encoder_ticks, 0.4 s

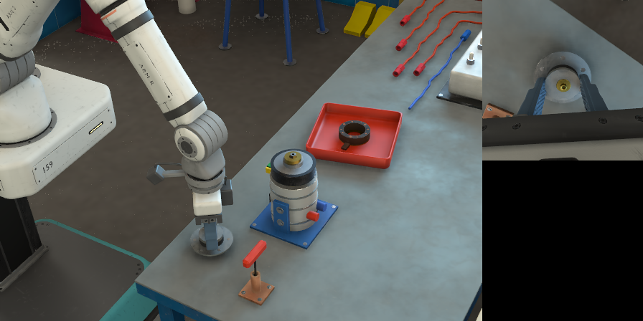R joints 4 39 107 0 35 -39, 575 -41 33, -1 0 -100, -57 82 0, 45. Torso joints 376. Camera 1184 -835 971, -44 66 -61, 86 51 -6
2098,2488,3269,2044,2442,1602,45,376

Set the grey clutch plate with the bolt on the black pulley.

2071,2407,3219,2045,2571,1628,35,376
